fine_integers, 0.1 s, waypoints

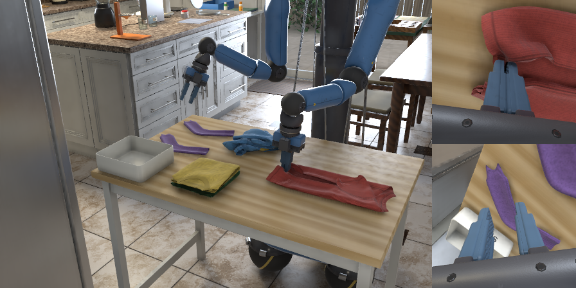R 356 -473 932, 38 -27 -88, -55 70 -45, 29. L 542 20 816, 0 -7 -100, 6 100 -7, 3. Base. Camera 1814 457 1505, -80 -44 -41, -47 88 -3
35643,-47286,93174,-9586,26389,-5673,2924,54188,1964,81558,928,31357,-1169,314,0,0,0

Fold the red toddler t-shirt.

35583,-47194,93208,-9610,26360,-5765,2924,54399,4672,84993,1047,31339,-2689,0,50,-9,-3
